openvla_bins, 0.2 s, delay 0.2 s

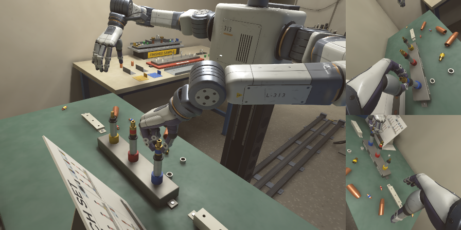R -227 -192 883, -7 88 48, -32 43 -84, 96, tips 15 -12 123, 21 106 124, 4 106 125, -13 107 122, -28 104 102. L -34 78 581, -7 88 47, 87 29 -40, 12, tips 14 -34 124, 24 -60 125, 7 -60 125, -10 -43 56, -22 -42 51. Base. Camera 502, 7 -88 -48

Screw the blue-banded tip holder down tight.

128 128 128 128 128 128 255 128 128 128 128 128 128 128 128 128 128 128 128 128 128 128 127 128 128 122 199 167 0 128 127 128 128 128 128 128 128 128 128 128 128 128 128 128 128 128 128
